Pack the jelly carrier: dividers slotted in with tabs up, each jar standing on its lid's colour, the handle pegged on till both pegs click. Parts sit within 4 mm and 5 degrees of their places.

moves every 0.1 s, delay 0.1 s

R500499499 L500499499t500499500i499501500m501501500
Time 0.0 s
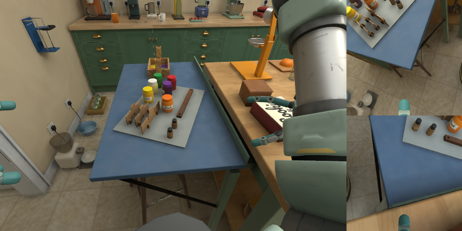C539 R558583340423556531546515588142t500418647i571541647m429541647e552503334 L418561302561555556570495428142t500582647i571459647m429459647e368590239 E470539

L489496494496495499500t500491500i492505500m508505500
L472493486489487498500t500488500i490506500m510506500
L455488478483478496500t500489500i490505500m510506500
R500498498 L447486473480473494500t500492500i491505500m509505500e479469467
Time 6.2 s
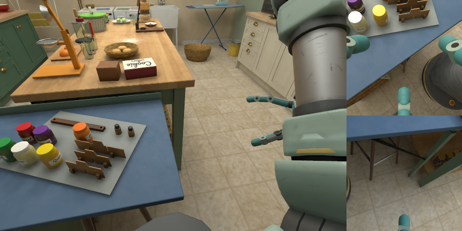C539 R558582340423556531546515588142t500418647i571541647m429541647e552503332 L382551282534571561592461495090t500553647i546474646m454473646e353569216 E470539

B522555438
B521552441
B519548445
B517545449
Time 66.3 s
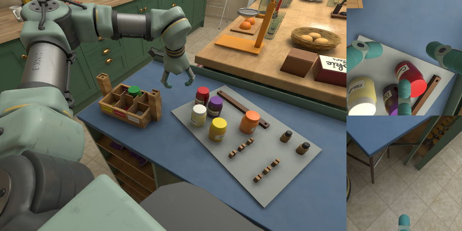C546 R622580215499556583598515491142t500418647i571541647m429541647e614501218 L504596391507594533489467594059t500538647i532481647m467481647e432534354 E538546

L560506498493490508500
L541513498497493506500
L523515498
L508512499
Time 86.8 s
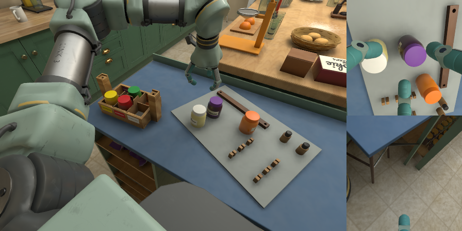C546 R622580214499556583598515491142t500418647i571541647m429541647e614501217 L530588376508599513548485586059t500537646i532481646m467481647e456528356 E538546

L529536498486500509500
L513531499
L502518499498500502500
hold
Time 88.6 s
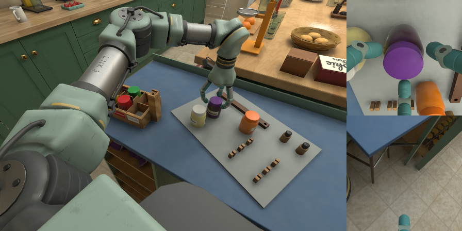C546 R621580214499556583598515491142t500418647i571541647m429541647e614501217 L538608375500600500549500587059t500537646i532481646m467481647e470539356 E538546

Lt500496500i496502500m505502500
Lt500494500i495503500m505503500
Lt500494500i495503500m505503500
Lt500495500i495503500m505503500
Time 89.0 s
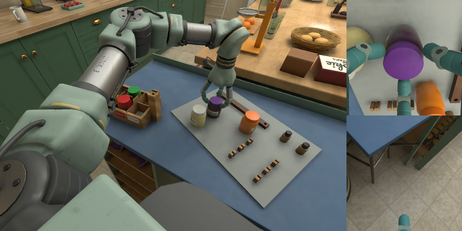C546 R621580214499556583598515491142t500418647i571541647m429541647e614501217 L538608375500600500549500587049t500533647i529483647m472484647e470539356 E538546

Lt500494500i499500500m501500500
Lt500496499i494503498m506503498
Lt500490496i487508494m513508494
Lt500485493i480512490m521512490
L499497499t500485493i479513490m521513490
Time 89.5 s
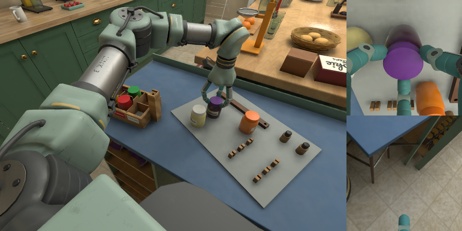C546 R621580214499556583598515491142t500418647i571541647m429541647e614501217 L538608375500600500549500587042t500528646i526485646m474485646e470539356 E538546

L498487500t500485494i480512491m520512491
L497473500
L490454502500501499500
L480442504500502499500
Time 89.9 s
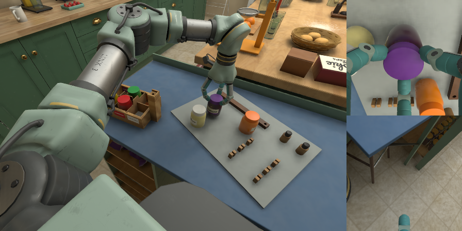C546 R621580214499556583598515491142t500418647i571541647m429541647e613501217 L537601375500600500549500587042t500528646i526485646m475485646e469535356 E538546

L461443508500505500500
L445453512500508500500
L431471516500510500500
L425484518499510500500
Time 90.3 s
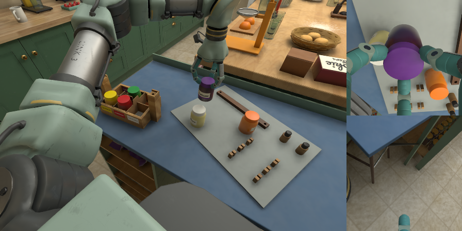C546 R621580214499556583598515491142t500418647i571541647m429541647e613501217 L524586378500600501554499584042t500528646i526485646m475485646e460527355 E538546

L422494518499510500500
L422497518500511500500
L423499517500511500500
L423498517500511501500
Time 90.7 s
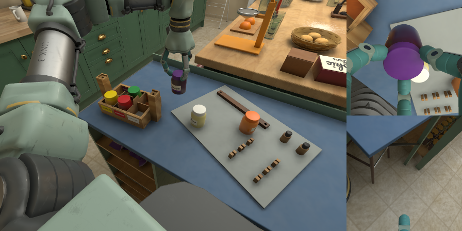C546 R622580214499556583598515491142t500418647i571541647m429541647e614501217 L499583385501600500564499576042t500528646i526485646m475485646e438526353 E538546

L423498517500511501500
L423498518500511501500
L423498518500511500500
L424498518500511500500
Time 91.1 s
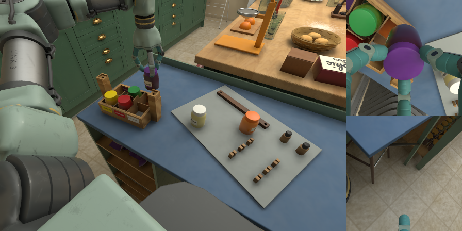C546 R622580214499556583598515491142t500418647i571541647m429541647e614501217 L472584392500600500574500567042t500528646i526485646m475485646e419529348 E538546

L427499516500510500500
L434499515501509501500
L448501511501508501500e482513491
L463501507501506501500e489513496
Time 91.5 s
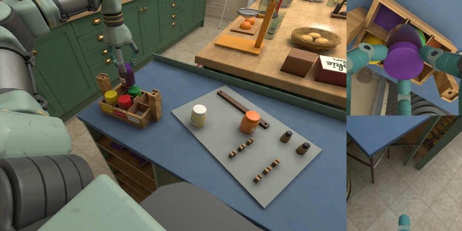C546 R622580214499556583598515491142t500418647i571541647m429541647e614501217 L448584398501600500581499559042t500528646i526485646m475485646e407533342 E538546

L480501503
hold
hold
hold
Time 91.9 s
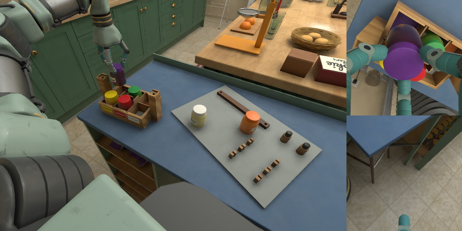C546 R622580215499557582598515491142t500418647i571541647m429541647e614501217 L441585400500600500583500555042t500528646i526485646m475485646e403536341 E538546

hold
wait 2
L501497498
hold
L501497497
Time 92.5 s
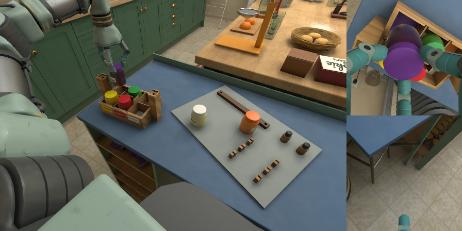C546 R622580214499556583598515491142t500418647i571541647m429541647e614501217 L441585400500600500583500555042t500528646i526485646m475485646e403536341 E538546

hold
hold
hold
L501507499499500500500
L501518499498500499500
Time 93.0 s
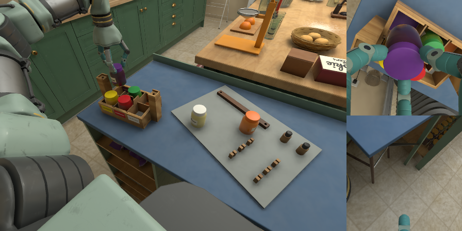C546 R622580214499556583598515491142t500418647i571541647m429541647e614501217 L441585399500600500583500555042t500528646i526485646m475485646e403536341 E538546

L501528499
L500531499
L500533499
L500534498
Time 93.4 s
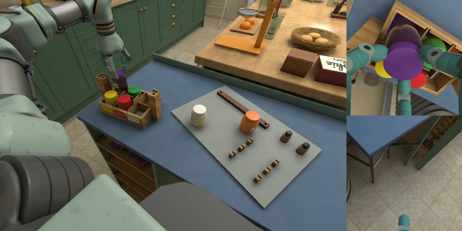C546 R622580214499556583598515491142t500418647i571541647m429541647e614501217 L441595400501600498583500555042t500528646i526485646m475485646e403541341 E538546

L500532498
L500527498
L500517499
hold
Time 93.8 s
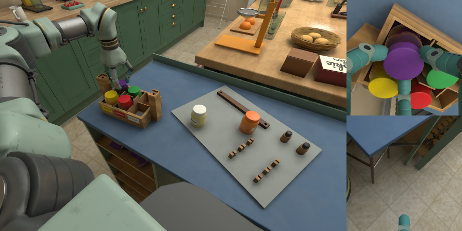C546 R622580214499556583598515491142t500418647i571541647m429541647e614501217 L441606400501600498583500555042t500528646i526485646m475485646e403544341 E538546

hold
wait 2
Lt500489496i485508495m516508494
Lt500496499i495503499m506503499
L500497499t500501500i501500500m499500500
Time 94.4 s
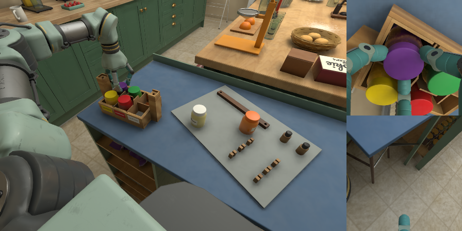C546 R622580215499556583598515491142t500418647i571541647m429541647e614501218 L442607400501600498583500555042t500528646i526485646m474485646e403544342 E538546

L500494499t500502500i502499500m498499500
L500484499t500503500i503499500m498499500
L501470499501500500500t500504500i503498500m497498500
L505452496503499500500t500507500i505498500m495497499
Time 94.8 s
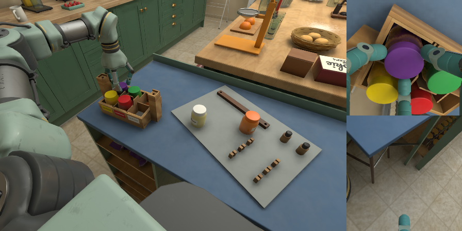C546 R622580215499557583598515491142t500418647i571541647m429541647e614501217 L442605400501600498583500555048t500531646i528484647m472484647e402543341 E538546

L513441491507497500500i504498500
L532446482514493499500m497498500
L550459473522489498500
L564478466527487495500
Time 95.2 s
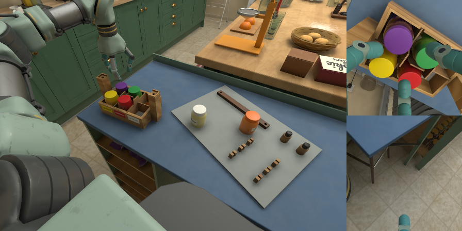C546 R622580214499556583598515491142t500418647i571541647m429541647e614501217 L446589398501600506582496558058t500537647i532482647m467481646e401540340 E538546

L570490463528486492500e504498502
L572498463524486488500e513493508
L574499463518486485500e523488515
L573499464509487484500
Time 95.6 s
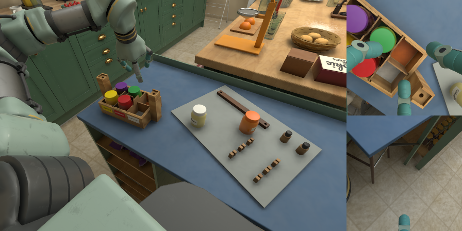C546 R622580215499556583598515491142t500418647i571541647m429541647e614501218 L472583386506591540569467565059t500538647i532481647m467481647e403538341 E538546

L573499464500488484500
L573499466491488486500
L573499466485488489500
L572503467483487493500
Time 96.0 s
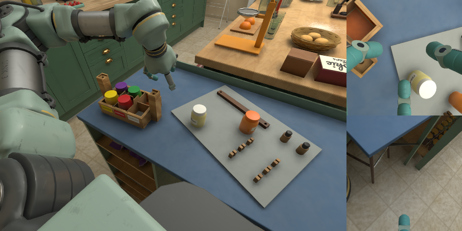C546 R622580215499556583598515491142t500418647i571541647m429541647e614501218 L497583374516589542552456574059t500538647i532481647m467481647e420533350 E538546

L568510468484487496500
L552527476487489500500
L533543484490493503500e547514512
L514546493e526519508
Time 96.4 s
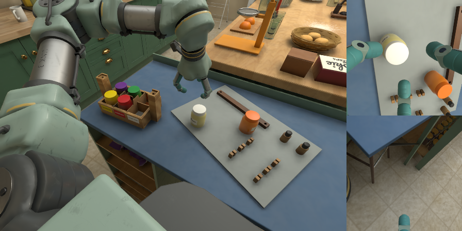C546 R622580215499556583598515491142t500418647i571541647m429541647e613501218 L518589364514595527539469587059t500538647i532481647m467481647e442533356 E538546

L503537497497499502500
L499520499
L498509500
hold
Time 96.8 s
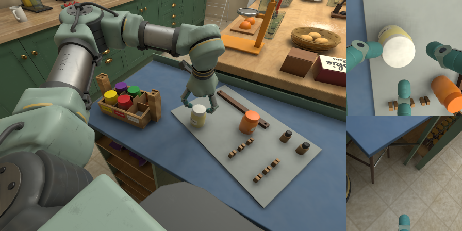C546 R622580214499556583598515491142t500418647i571541647m429541647e614501217 L521601362510597524538474589059t500538647i532481647m467481647e445538357 E538546

hold
hold
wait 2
L498499500
hold
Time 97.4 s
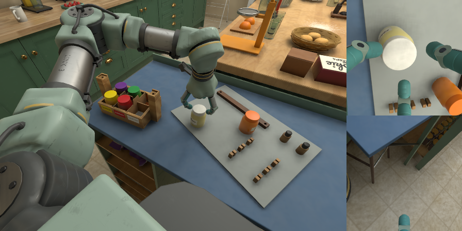C546 R622580214499556583598515491142t500418647i571541647m429541647e614501217 L521601362510597524538474589059t500538647i532481647m467481647e445538357 E538546

L498499500
hold
hold
L499507500
L499515500
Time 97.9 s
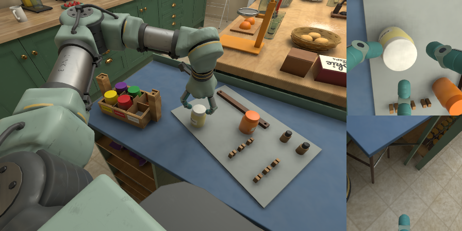C546 R622580214499556583598515491142t500418647i571541647m429541647e614501217 L520602363511597524538474589059t500538647i532481647m467481647e445538357 E538546

L499521499
L499519499
L499512499
hold
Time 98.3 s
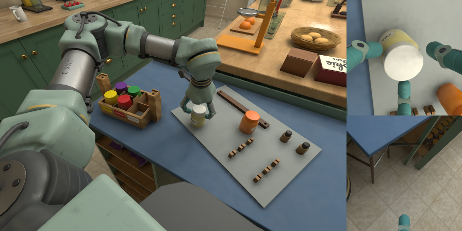C546 R622580214499556583598515491142t500418647i571541647m429541647e614501217 L520609363510597524538474589059t500538647i532481647m467481647e445542358 E538546

hold
hold
Lt500496500i496502500m504502500
Lt500495500m505503500
Li496503500
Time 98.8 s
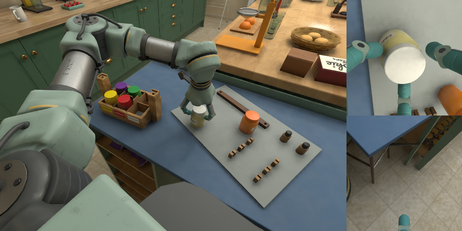C546 R622580214499556583598515491142t500418647i571541647m429541647e614501217 L520609363510597524538474589056t500536646i531482647m468482647e445542358 E538546

Lt500495500i496503500m505503500
Lt500495500i496503500m505503500
Lt500495500i495502500m505503500
Lt500499499i498501499m502501499
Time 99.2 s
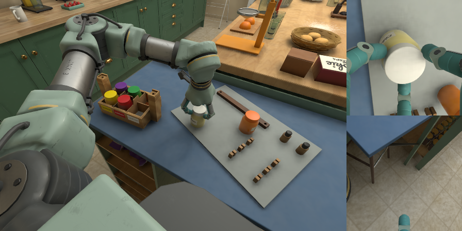C546 R622580214499556583598515491142t500418647i571541647m429541647e614501217 L520609363510597524538474589046t500531647i527484647m474485647e445542358 E538546

Lt500493498i491505497m509505497
Lt500487495i484509493m516509493
Lt500483494i480512491m520511491
L499497499t500484494m520511491
L499487499
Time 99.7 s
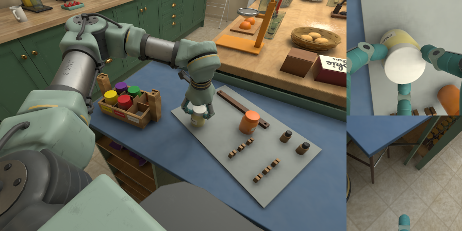C546 R622580214499556583598515491142t500418647i571541647m429541647e614501217 L520609363510597524538474589044t500530646i527485647m474485647e445542358 E538546

L499473499t500486495
L499453500i480512491
L498438499
L495428500
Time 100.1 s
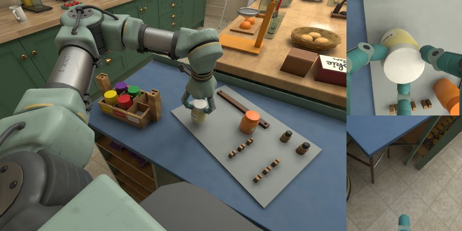C546 R622580214499556583598515491142t500418647i571541647m429541647e614501217 L520597363510597524538474589043t500529646i527485647m475485647e444536356 E538546

L488426501
L469437503500499501500
L449453506499499501500
L432473508499498501500
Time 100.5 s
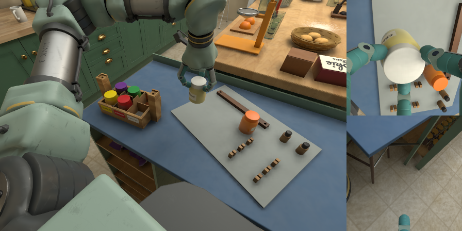C546 R621580214499556583598515491142t500418647i571541647m429541647e613501217 L514576364510597524538474589043t500529646i526485647m475485647e440526354 E538546

L424488509
L421496509499498500500
L422499509499498500500
L422499509499498501500
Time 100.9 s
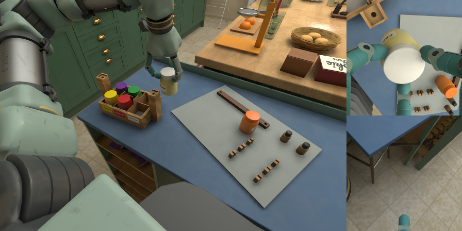C546 R622580214499556583598515491142t500418647i571541647m429541647e614501217 L486572367510597522536476590043t500529646i526485647m475485647e412530345 E538546

L426502508499498501500
L441516506
L460531503499499501500
L480538501
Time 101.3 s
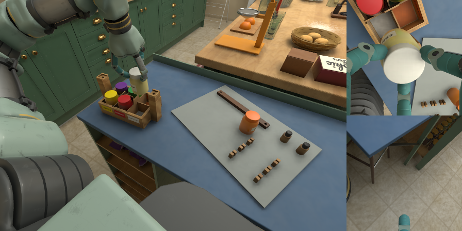C546 R622580215499556583598515491142t500418647i571541647m429541647e614501218 L465577370509597521534477591043t500529646i526485647m475485647e396541336 E538546

L493532500
L499518499
hold
hold
